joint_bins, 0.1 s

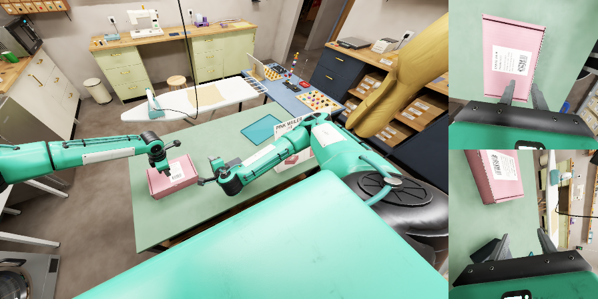R joints 60 43 -108 128 -9 -84 13, 495 -149 202, 82 3 -57, 57 1 82, 60. L joints 87 19 -117 90 86 -62 -15, 575 59 173, 1 1 -100, -100 -3 -1, 35. Torso joints 826. Base. Head -25 52. Camera 124 -34 810, 56 -26 -79, -43 -90 0

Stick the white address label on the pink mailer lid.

129 129 129 130 129 127 127 140 133 137 126 136 130 127 125 109 125 128 128 128 128 128
